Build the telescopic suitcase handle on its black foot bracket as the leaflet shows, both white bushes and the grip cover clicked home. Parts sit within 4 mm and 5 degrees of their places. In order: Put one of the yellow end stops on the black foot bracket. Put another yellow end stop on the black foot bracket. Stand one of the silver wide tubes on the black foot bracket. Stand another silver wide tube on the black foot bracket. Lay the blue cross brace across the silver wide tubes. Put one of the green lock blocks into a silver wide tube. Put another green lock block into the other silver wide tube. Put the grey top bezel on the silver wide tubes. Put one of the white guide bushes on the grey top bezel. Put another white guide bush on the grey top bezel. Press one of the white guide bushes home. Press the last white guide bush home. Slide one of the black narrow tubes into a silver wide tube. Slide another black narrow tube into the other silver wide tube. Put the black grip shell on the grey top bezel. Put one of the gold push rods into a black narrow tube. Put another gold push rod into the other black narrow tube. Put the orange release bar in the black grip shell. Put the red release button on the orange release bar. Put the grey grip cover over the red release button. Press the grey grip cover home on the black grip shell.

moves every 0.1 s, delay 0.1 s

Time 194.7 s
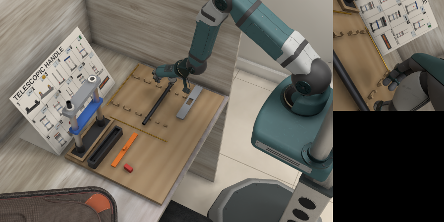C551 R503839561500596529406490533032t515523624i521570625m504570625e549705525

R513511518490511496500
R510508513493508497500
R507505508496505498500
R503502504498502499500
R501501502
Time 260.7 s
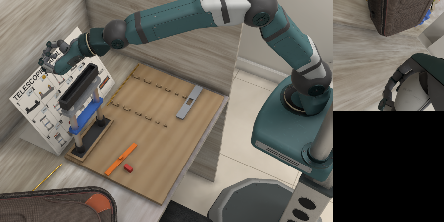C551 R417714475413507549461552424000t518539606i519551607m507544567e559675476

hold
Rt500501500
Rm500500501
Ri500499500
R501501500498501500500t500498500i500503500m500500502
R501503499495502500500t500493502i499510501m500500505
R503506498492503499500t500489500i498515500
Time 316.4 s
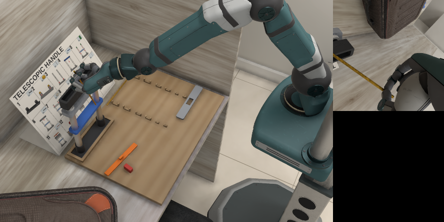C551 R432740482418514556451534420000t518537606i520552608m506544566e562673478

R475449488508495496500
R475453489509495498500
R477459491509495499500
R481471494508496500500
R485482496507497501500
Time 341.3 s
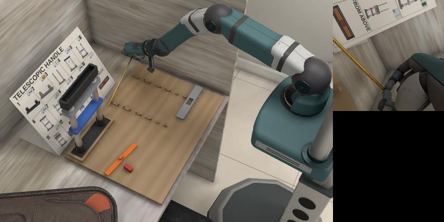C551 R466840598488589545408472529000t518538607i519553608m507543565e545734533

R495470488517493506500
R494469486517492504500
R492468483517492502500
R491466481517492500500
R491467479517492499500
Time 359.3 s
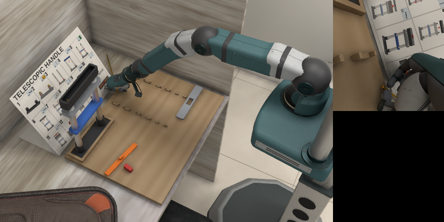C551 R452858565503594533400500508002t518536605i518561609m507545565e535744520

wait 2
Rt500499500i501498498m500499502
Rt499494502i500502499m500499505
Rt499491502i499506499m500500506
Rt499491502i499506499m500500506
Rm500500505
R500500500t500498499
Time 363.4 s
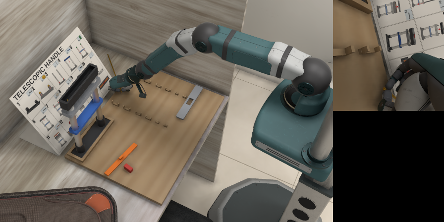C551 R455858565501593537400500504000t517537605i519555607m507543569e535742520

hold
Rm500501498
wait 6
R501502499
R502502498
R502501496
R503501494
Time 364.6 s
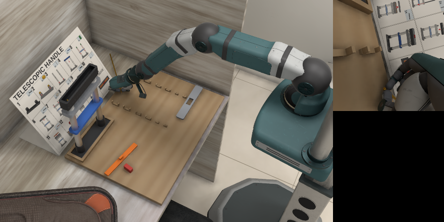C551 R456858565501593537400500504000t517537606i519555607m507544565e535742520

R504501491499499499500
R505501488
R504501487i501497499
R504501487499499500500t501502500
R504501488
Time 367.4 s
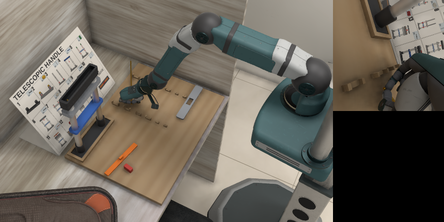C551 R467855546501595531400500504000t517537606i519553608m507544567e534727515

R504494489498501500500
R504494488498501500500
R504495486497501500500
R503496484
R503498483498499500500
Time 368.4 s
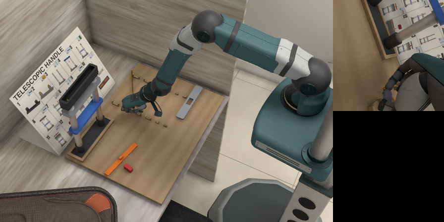C551 R471851530501597525400500503000t517537606i519553608m507544567e534719508

R502500478498498500500
R502499478498498500500
R502499477498498500500
R502499478498499500500
R502500477497499500500
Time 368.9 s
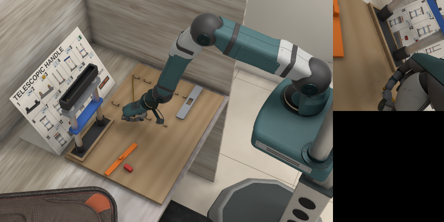C551 R472851519500598521400500500000t518537606i519553608m507544567e532718503

R502499477498498500500
R502499477498498500500
R502500478498498499500
R502500478498498499500
R502499477498498500500
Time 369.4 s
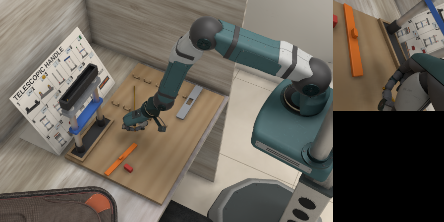C551 R473851508500598518400500497000t518537606i519553608m507544567e531716497

R502499477498498500500
R502499477497499500500
R501499477497499500500
R501499477497499500500
R502500478497500500500
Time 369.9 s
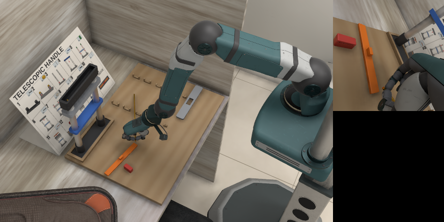C551 R473851496499599514400500495000t518537606i519553608m507544567e531715491

R502500478496500500500
R501500477496500500500
R501500477496500500500
R501500478496500500500
R501499477497500500500
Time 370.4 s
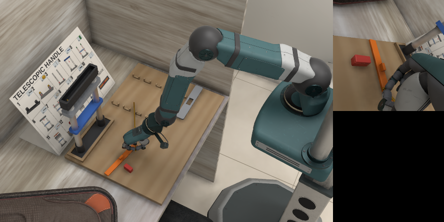C551 R474851485499600508400500495000t518537606i519553608m507544567e530714485

R502499477497499500500
R502500478497500499500
R501500481497500499500
R500500486
R501499491498500500500
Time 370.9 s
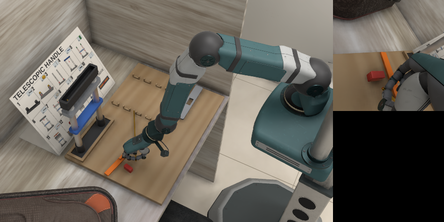C551 R475851474500600503400500495000t518537606i519553608m507544567e530714479

R501500495
hold
hold
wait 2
R499499499
R499499497
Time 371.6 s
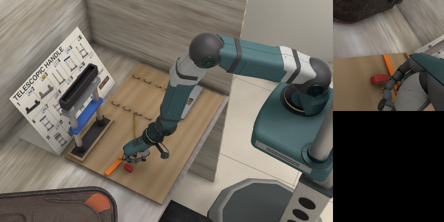C551 R475851472500600502400500495000t518537606i519553608m507544567e530714477

R497499494499500500500
R496498491498500501500
R492498491497502501500
R489499492496504500500
R485500493494507500500
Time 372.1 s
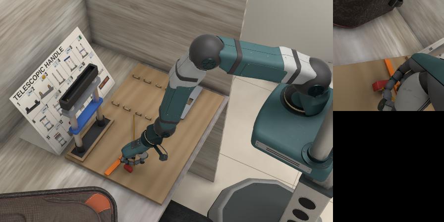C551 R473850469499600499400499496000t518537606i519553608m507544567e530714476

R482500494493508500500
R481500496493509501500
R481501497493509501500
R481501499493509501500
R480501501493509501500
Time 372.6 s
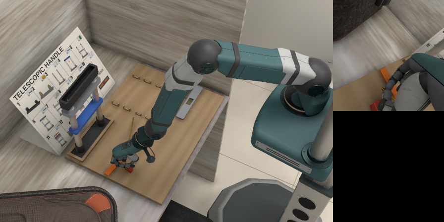C551 R464850466498599488401500510000t518537606i519553608m507544567e529718475

R480502503493510502500
R481503504493510502500
R481503505493509502500
R481503506494509502500
R481503506494509503500
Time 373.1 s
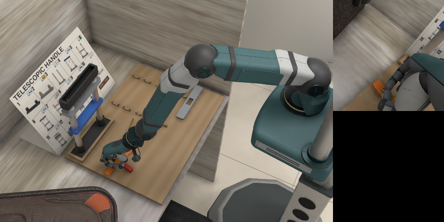C551 R454851467493597477404500527000t518537606i519553608m507544567e527724476

R482504506494508502500
R484505506494508502500
R486506507494508502500m500500501
R488506507495507503500i500499500
R493504505t500501500
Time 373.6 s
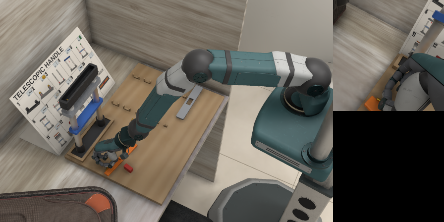C551 R444854469486594468409500541000t518539605i519552607m507544567e526731478

Rt500502499i501498499m500500499
hold
R500500500t500502499i500497499m500500498
R500498500t500501500i500499500
R500494500m499500500
R502490504t500499500i500501500m500500502
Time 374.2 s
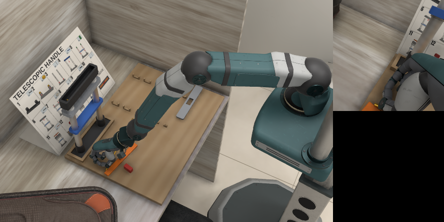C551 R442854470483593466410500544000t518539605i519551607m507544566e526733479

R505487509501500499500t500495501i499507500m500499505
R509487519503500499500t499491501i498512500m500500504
R514490530505500498500t499491502i498512500m500501504
R519494541506500498500m500500502
R523498548507500497500t500497500m500500502
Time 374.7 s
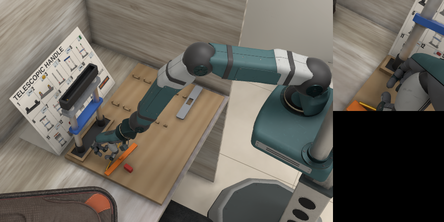C551 R446849477484594470410499544006t517532607i518562607m506544571e527726482

R525501552508500496500m500500502
R525501553508500496500
R525501553507501496500m500500502
R525501553507501496500
R523501550506501496500
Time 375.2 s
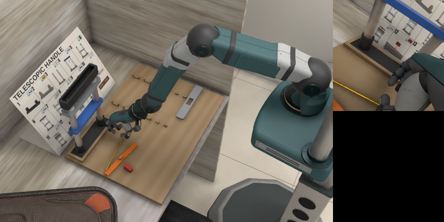C551 R459849503490598482410499544011t517529607i517565608m507544574e530720495

R521502545506501496500
R516501534504500497500
R511500523503500498500
R505500513
R502500506
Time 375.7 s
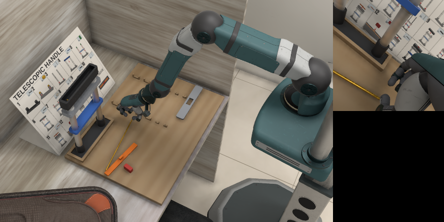C551 R468850523495599491411500545011t517529607i517565608m507544574e533718506

hold
hold
R500504500
R500509500
R500513499
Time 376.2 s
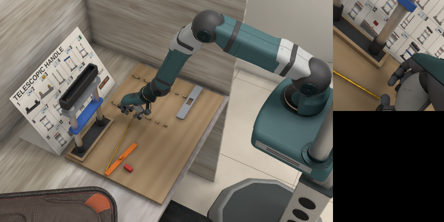C551 R468850524495599491411500545011t517529607i517565608m507544574e533718507

R500515499
R499514499
R499513499
R500509499
R500505499
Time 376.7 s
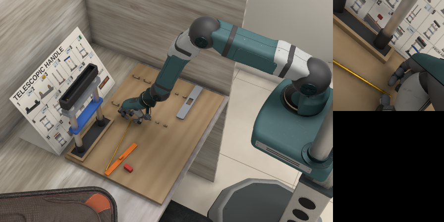C551 R468857524495599491411500545011t517529607i517565608m507544574e532725507

R500502500
hold
hold
Rt500505500i500495500
hold
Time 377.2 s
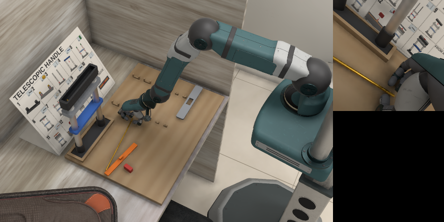C551 R468858523495599491411500545011t518529606i517565608m507544574e532726507

Ri501495500
Ri501495500
Ri501495500
Rt500498500i500495500
Rt500496500i500495500
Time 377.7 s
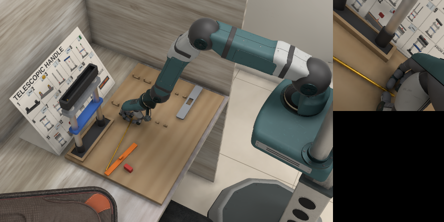C551 R468858523495599491411500545002t518534606i519557608m507544575e532726507

Ri500495500
Rt500501500i500500499
Rt500505499i500499499m500500498
Ri500499499m500500497
hold
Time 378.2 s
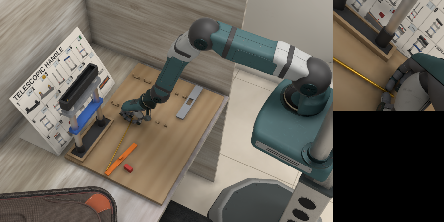C551 R468858523495599491411500545000t518534606i519553607m507544574e532726507

Rt500503499i500498499m500500497
Rt500504501i500499501m499500502
Rt500500501i500501501
Rt500501499i500498499m500500502
R500500500500500499500m500500497
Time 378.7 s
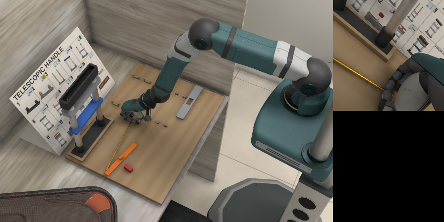C551 R468858523495599491411500545000t517537606i519553608m506544573e532726507

R500500501t501503499i501496499
R500500502m500500497
R501500504m500500497
R501500505t500503499i500497498m500500497
R501500505m500500497
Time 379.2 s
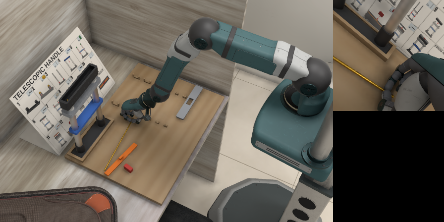C551 R468858524496600491411500545000t518537606i520551608m506544569e532726507

R501500504500500500500m500500497
R501500504
R501500503500500500500
hold
hold
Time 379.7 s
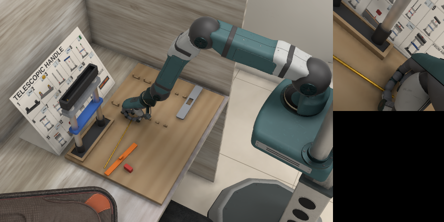C551 R469858526496600492411500545000t518537606i519552608m506544565e532726508

hold
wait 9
R500499501
R500496501
R500493501
R499489501502499502500
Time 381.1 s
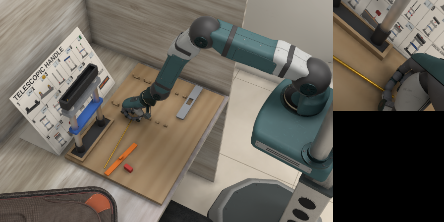C551 R469857526496600492411500545000t518537606i519552608m506544565e532725508

R498488502503497503500
R495487503506496506500
R493489504508494508500
R492490504511493510500
R492489504513492511500
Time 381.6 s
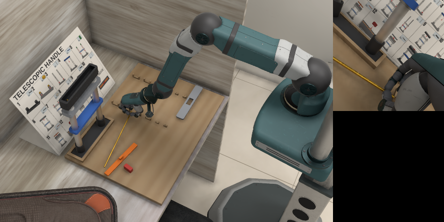C551 R466851528487599501409488539000t518537606i519552608m506544565e533722508

R493486503514492512500
R494483502514493512500
R495481501514493512500
R496479500515493511500
R497476498516493510500
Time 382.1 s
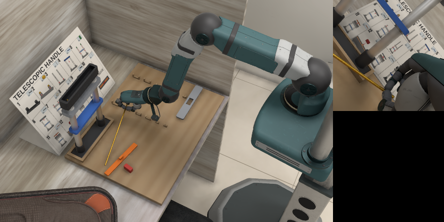C551 R462843530466591522410462520000t518537606i519552608m506544565e533721507

R496474496516493508500
R495472495517492506500
R496472494517492504500
R496470492518492504500
R495470491518492503500
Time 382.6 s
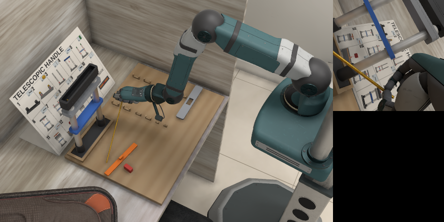C551 R460828529452577541414450494000t518537606i519552608m506544565e533716505

R495470490518492502500
R495471488518493501500
R495471485518492500500
R495471484519492500500
R495472482519492500500
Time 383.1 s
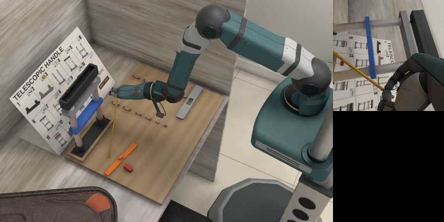C551 R457814524444562555417453469000t518537606i519552608m506544565e536708500

R495473481518492499500
R495472478518492499500
R495473476518492499500
R496474474518492500500
R496476472518492500500
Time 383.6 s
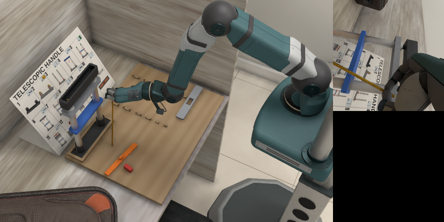C551 R454798512436541565424471442000t518537606i519552608m506544565e539699493

R497477470518491500500
R498478470518492500500
R500479471518492500500
R500477473517492500500
R499471478516494499500
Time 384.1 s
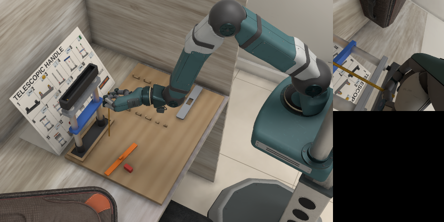C551 R452785498426520564433492426000t518537606i519552608m506544565e543692485

R497465484514495497500
R494455491512496495500
R492449496511497494500
R490444500510498494500
R489442502510498493500
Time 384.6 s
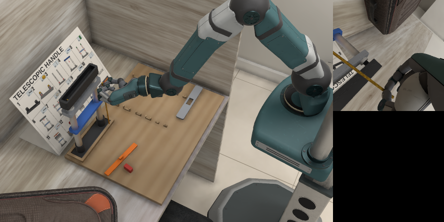C551 R450764492422510562440515422000t518537606i519552608m506544565e555678481

R489441503510498493500
R489441504510498493500
R488442504509498493500
R486443504509498493500
R482447505508498493500
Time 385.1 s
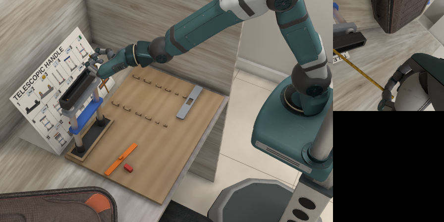C551 R443734494421509561446536424000t518537606i519552608m506544565e572667481

R477452507508498494500
R470462509507499495500
R466472511506499496500
R468484510504500497500
R475493508503500498500
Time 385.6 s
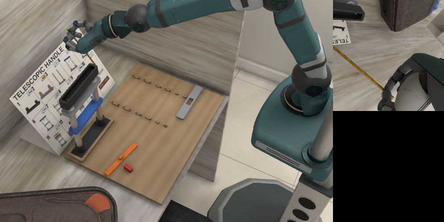C551 R430714498421509560452550428000t518537606i519552608m506544565e570668481

R485500505
R493503503501500500500
R498504501
hold
R500501500
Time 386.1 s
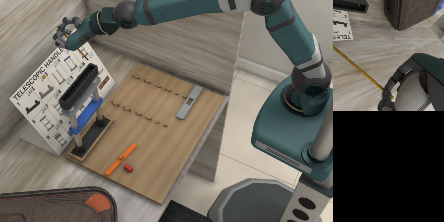C551 R424714500421509560452552429000t518537606i519552608m506544565e564672482

hold
hold
R501500500
R501501499
R501503497
